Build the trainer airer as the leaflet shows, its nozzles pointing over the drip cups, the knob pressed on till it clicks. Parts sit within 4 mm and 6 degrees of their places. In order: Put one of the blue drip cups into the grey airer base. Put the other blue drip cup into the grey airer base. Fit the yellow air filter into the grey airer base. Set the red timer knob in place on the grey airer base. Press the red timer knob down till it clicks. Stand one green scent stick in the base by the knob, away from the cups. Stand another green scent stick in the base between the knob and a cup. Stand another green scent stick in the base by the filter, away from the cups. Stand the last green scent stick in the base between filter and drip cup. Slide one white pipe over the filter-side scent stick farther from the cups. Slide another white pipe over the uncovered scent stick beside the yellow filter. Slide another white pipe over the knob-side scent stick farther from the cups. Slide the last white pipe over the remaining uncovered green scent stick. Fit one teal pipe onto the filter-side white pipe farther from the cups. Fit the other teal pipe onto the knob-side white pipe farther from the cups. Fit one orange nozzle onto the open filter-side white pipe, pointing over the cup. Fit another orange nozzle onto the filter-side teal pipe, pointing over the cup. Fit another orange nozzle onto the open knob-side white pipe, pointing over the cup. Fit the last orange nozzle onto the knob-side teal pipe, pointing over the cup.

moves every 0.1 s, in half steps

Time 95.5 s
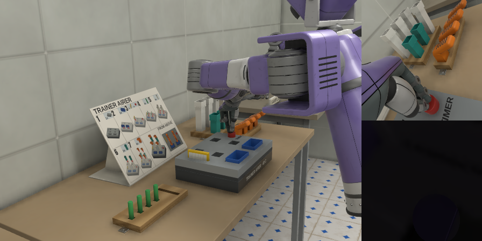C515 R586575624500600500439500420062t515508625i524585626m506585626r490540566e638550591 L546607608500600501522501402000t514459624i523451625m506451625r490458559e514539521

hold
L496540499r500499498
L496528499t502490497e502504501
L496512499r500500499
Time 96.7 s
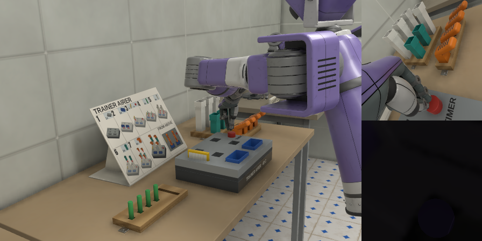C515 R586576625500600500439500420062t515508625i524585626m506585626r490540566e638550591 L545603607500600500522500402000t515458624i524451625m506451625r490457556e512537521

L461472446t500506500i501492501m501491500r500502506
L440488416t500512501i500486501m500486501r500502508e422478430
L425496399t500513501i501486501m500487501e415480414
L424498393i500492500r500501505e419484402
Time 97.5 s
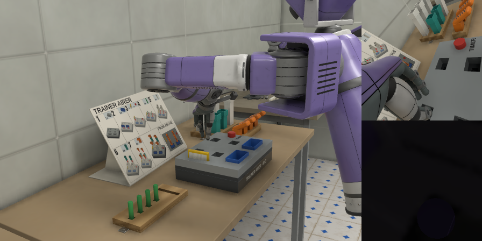C515 R586575624500600500439500420062t515508625i524585626m506585626r490540566e638550591 L517599568500600501522501402020t515471624i524436626m506436625r490460566e484530485

L426500394498500499500e466490373
L423500390e476492365
L422498392e489492366
L424498393e501492367
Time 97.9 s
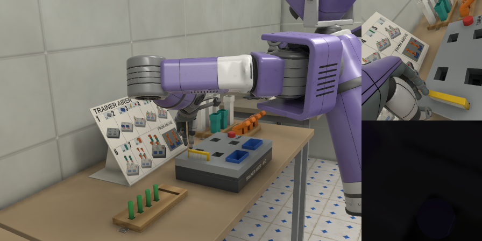C515 R586575624500600500439500420062t515508625i524585626m506585626r490540566e638550591 L501599546500600500522500402020t515471624i524436626m506435625r490460566e479528458

L426500394
L423500390
L425500391
L426506394
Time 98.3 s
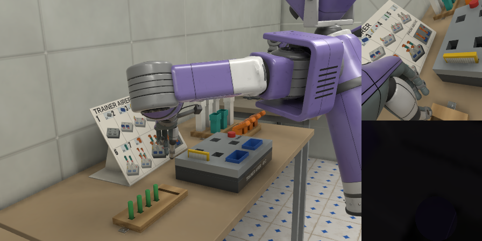C515 R586576624500600500439500420062t515508625i524585626m506585626r490540566e638550591 L485599524500600501522500402020t515471624i524436626m506435625r490460566e484529431

L440522413
L451536432
L467548455
L478552471
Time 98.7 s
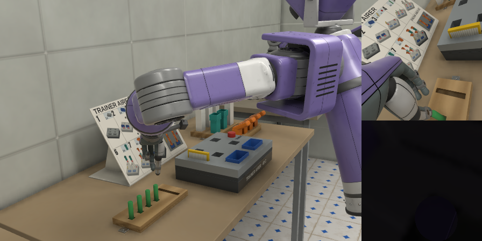C515 R586576624500600500439500420062t515508625i524585626m506585626r490540566e638550591 L476607511500600500522500402020t515471624i524436626m506435625r490460566e489531418

L490556486
L495558492
L499554497
L500546500
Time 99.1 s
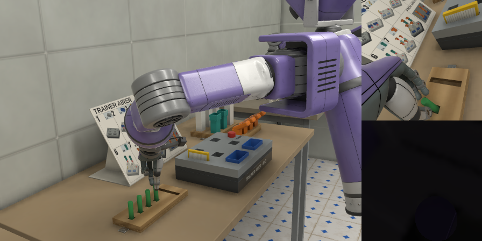C515 R586576624500600500439500420062t515508625i524585626m506585626r490540566e638550591 L475618509500600500522500402020t515471624i524436626m506435625r490460566e488533421

L500528500
L500510500
hold
hold
Lt500495500i500506500m500505500
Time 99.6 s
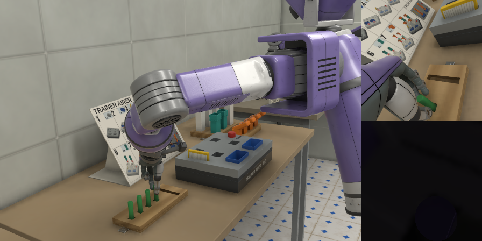C515 R586576624500600500439500420062t515508625i524585626m506585626r490540566e638550591 L475620509500600500522500402020t515471624i524436626m506435625r490460566e487533422

hold
Lt500495500i500506500m500505500
Lt500495500i500507500m500505500
Lt500496500i500506500m500505500
